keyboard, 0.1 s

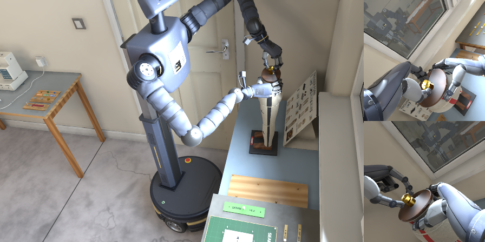R 292 996 1303, 48 20 86, 87 0 -48, 85, tips 15 -5 125, 21 94 126, 4 95 126, -13 99 122, -28 105 101. L 297 939 1324, -1 100 1, -78 -1 62, 22, tips 16 -29 124, 24 -65 126, 6 -65 125, -10 -42 56, -22 -42 51. Base. Camera 1477, -10 68 73, 99 15 0

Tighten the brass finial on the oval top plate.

R> x15 L> w1 e8 x15
